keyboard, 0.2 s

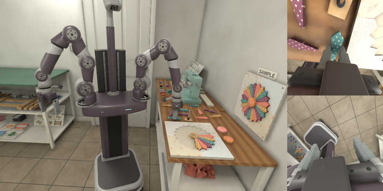R -546 448 798, 0 100 -1, -96 0 29, 94. L 236 539 933, 1 100 0, -9 1 -100, 24. Base. Camera 576, 1 38 92, 100 -3 0

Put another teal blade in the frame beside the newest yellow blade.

L> d4 r22 s18 e7 x6
